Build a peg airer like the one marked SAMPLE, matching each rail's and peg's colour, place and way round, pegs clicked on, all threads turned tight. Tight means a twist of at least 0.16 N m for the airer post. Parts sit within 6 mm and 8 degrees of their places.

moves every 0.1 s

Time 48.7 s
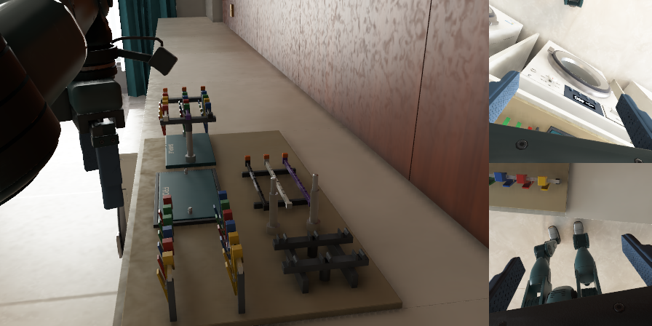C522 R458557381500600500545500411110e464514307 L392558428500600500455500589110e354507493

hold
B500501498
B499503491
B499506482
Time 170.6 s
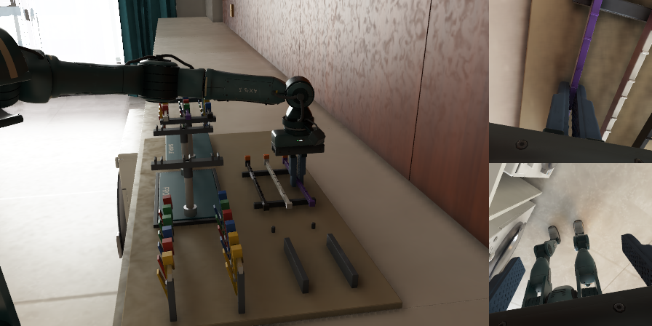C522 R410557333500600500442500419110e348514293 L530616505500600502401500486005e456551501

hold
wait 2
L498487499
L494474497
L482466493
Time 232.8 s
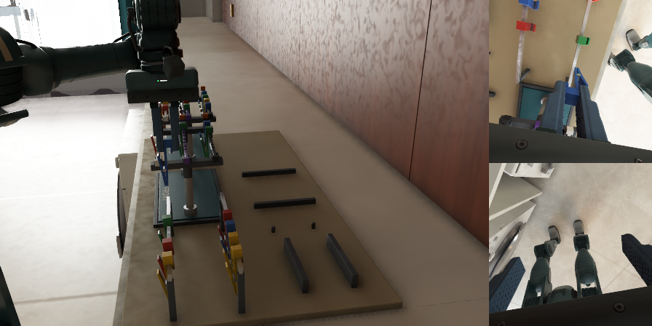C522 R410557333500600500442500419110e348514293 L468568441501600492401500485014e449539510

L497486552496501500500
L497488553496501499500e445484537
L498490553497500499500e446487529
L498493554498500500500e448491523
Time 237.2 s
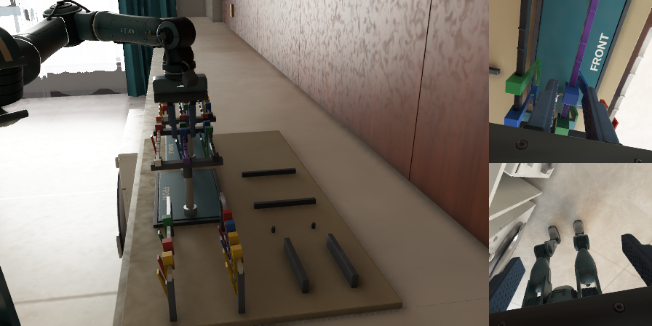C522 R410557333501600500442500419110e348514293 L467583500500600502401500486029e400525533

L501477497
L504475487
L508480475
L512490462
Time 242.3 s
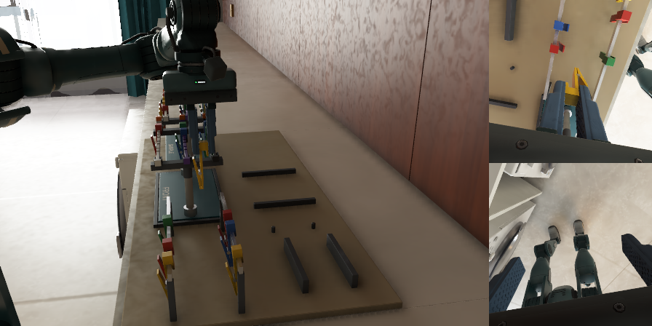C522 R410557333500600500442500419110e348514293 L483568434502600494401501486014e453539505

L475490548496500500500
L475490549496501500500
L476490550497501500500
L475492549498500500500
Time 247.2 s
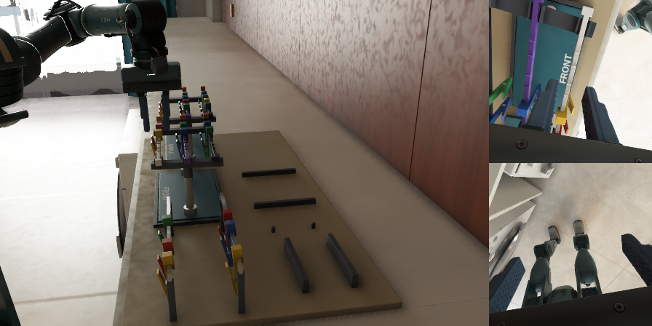C522 R410557333500600500442500419110e348514293 L456574480500600502401501486029e401525533

L510504447
L510505447
L510505448
L510504448499500501500
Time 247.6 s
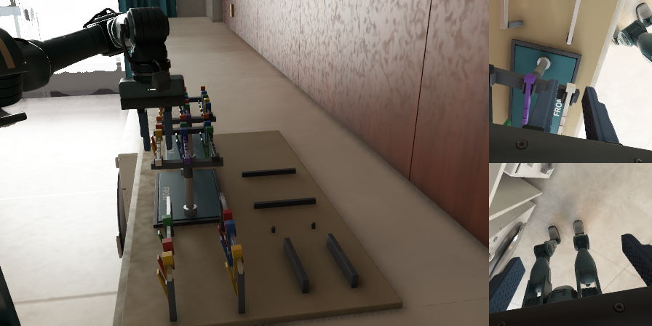C522 R410557333501600500442500419110e348514293 L461576457500600502401501486029e427530526

L510504448
L509504448500500500500
L509504448e549524452
L510504447
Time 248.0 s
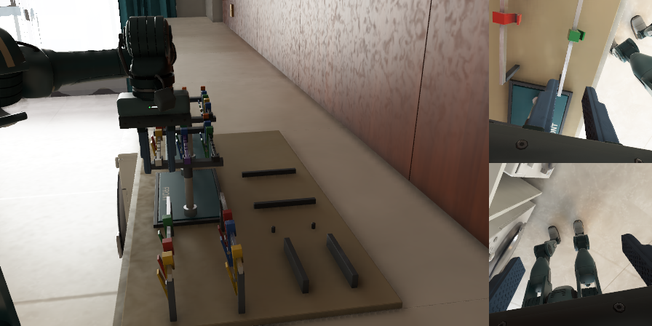C522 R410557333501600500442500419110e348514293 L465577435500600502401500486029e451542508

L510504447
L509505447e529508449
L509505448e523494453
L510505449e518487457
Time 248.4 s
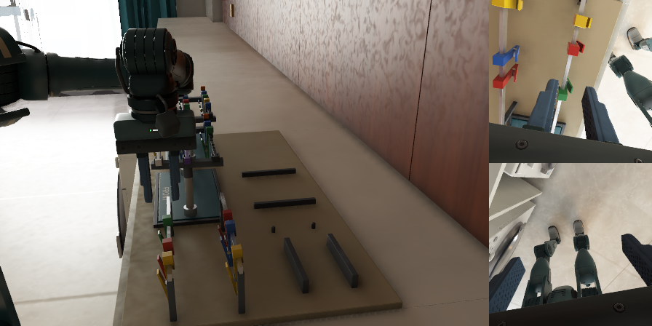C522 R410557333500600500442500419110e348514293 L469580412500600502401500486029e465545485

L509507453e514492458
L507516464e508502470
L505523477
L503521490
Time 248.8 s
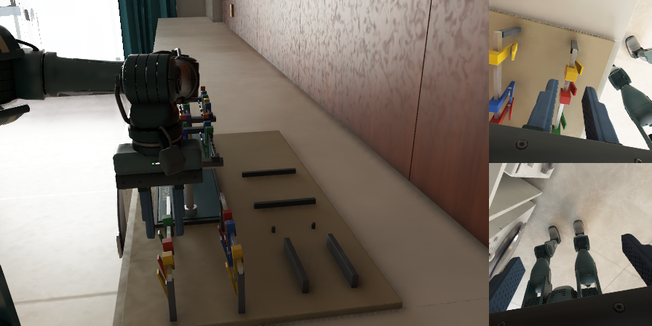C522 R410557333501600500442500419110e348514293 L472587398500600502401501486029e469544471

L501516497
L500508500
hold
hold
hold
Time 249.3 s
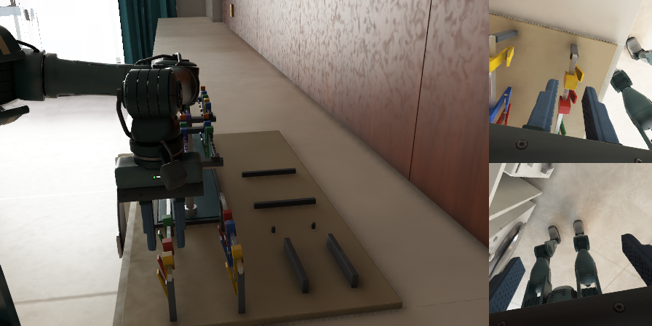C522 R410557333500600500442500419110e348514293 L472590398500600502401501486029e469546471

L500509500
L500519499500499500500
L501520500
L501515500
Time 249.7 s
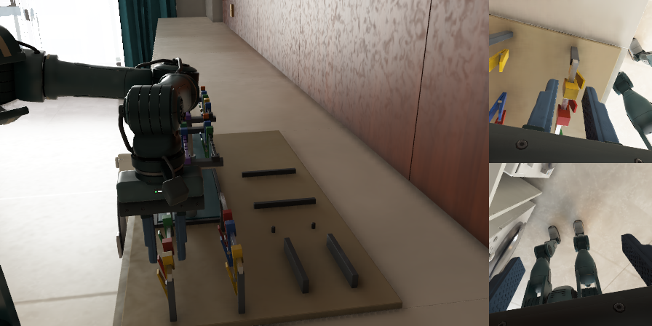C522 R410557333500600500442500419110e347514293 L472596398500600502401501485029e468549471

L500508500
hold
L500500500
L500500500500500500471
hold
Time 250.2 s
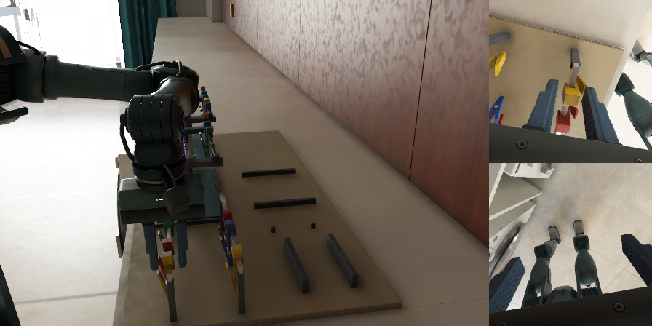C522 R410557333501600500442500419110e347514293 L472598398500600502401501485027e468550472

hold
hold
hold
hold
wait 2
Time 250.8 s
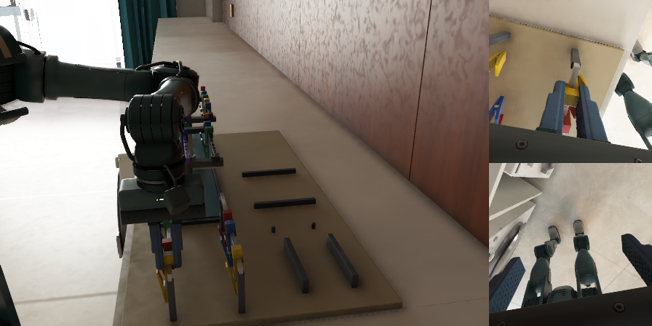C522 R410557333500600500442500419110e348514293 L472598398500600502401501485014e468550472

L500488500
L500474500
L499460500499500500500
L499452503
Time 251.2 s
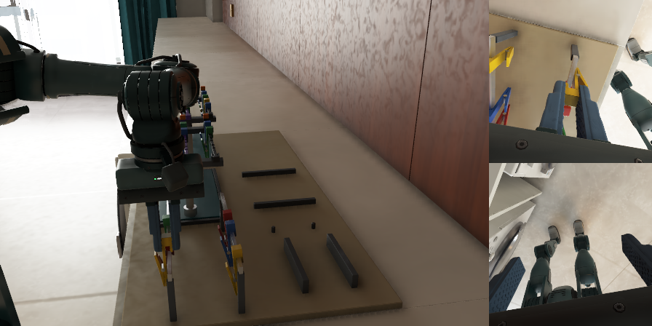C522 R410557333500600500442500419110e348514293 L472588398500600501401501485014e469546471

L501455513498500499500e500472512
L503464525497500499500e495475526
L503476538497500500500
L504485547496501500500
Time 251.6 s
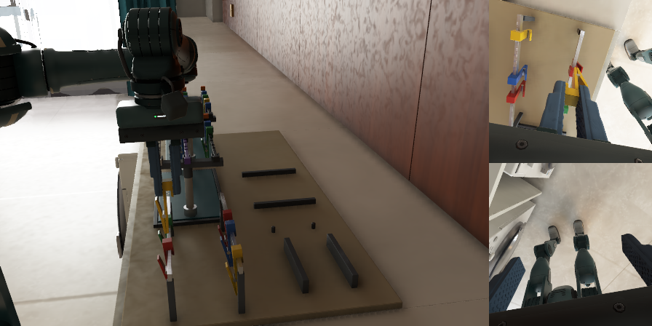C522 R410556333501600500442500419110e348514293 L473572408502600497401501485014e466537481

L505491552496501500500
L506491553496500500500
L506491552497500500500
L505491551497500500500
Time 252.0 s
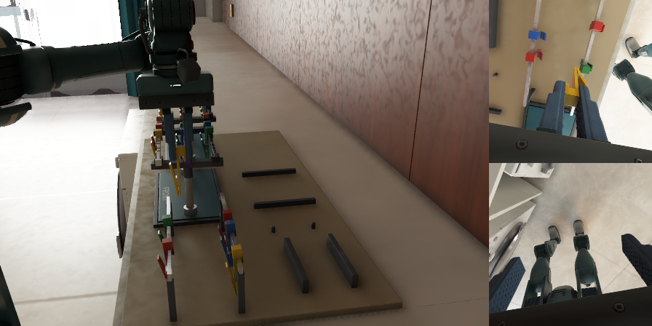C522 R410557333500600500442500419110e347514293 L475568428502600491401501485014e455537504

L505491552497500500500
L505491552497500500500
L505491553498500500500
L505491552499500500500
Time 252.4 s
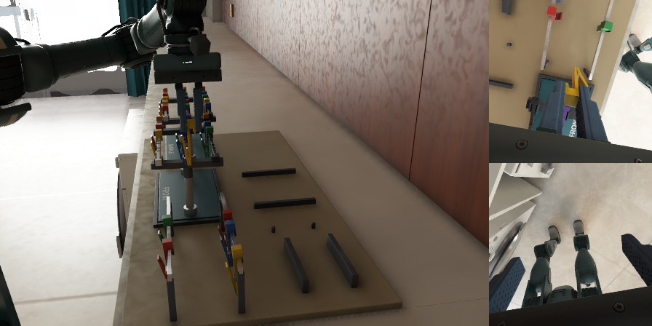C522 R410557333501600500442500419110e348514293 L477564453502599486401500486014e438536520

L505493553
L505496553
L505498553e473502514
L505501551502500500500
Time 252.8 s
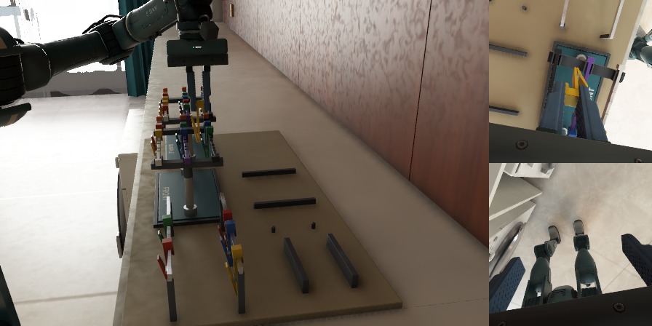C522 R410557333501600500442500419110e348514293 L479561476501599486401499486014e425535528

L504511541506500501500
L503524530510500501500
L502533518511500501500
L501536508509500501500
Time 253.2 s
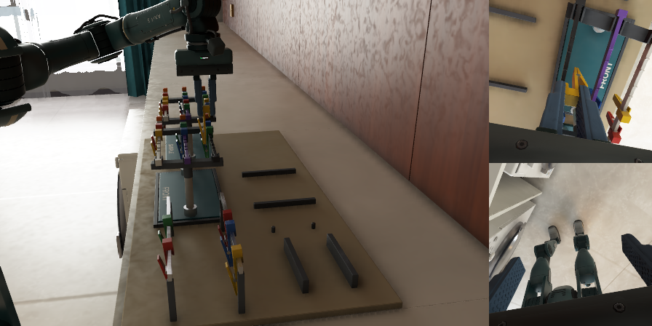C522 R410557333501600500442500419110e347514293 L481570490500600498401500486014e419534530

L500529503
L500518500
L500508500500500500500
hold
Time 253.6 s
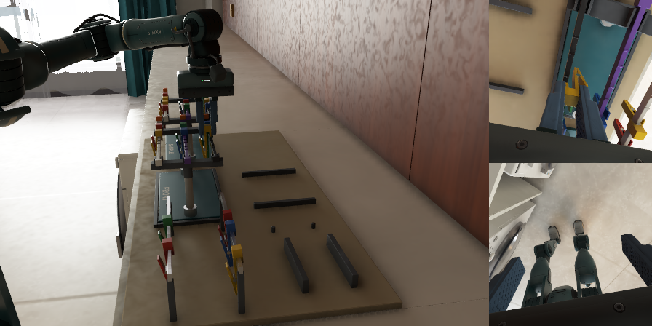C522 R410557333501600500442500419110e348514293 L481579491499600502401500486014e418534530

hold
hold
L504501500501500501500
L506502500502500502500
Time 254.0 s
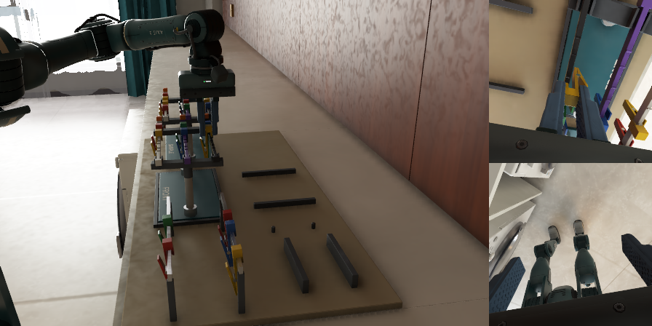C522 R410557333501600500442500419110e348514293 L482579491498600503401499486014e419534530

L505506500
L502509500
L500510500
L500511500
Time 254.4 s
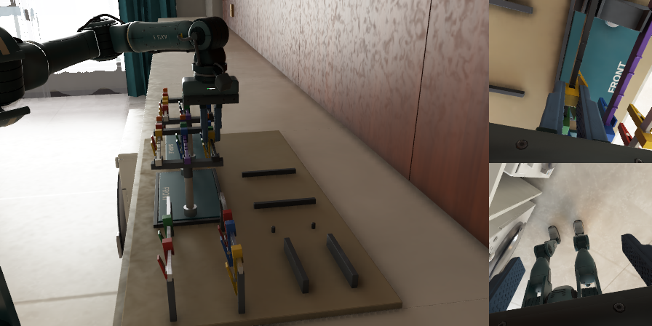C522 R410557333501600500442500419110e348514293 L482583491497600504401498486014e421533529

L500511500
L500511500
hold
hold
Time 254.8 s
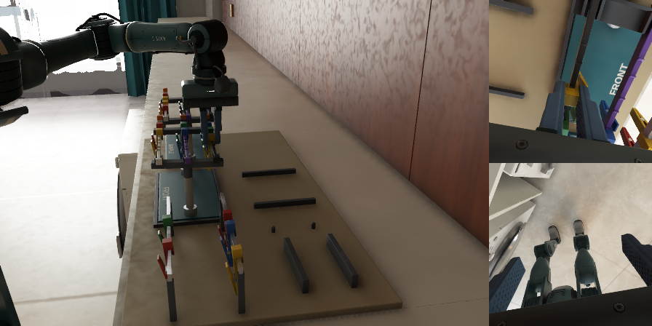C522 R409557333501600500442501419110e348514293 L482584491499600504401499486014e420533529

L499507501500500501500e500504500
L499503501500500500500
L499500501
L499499500
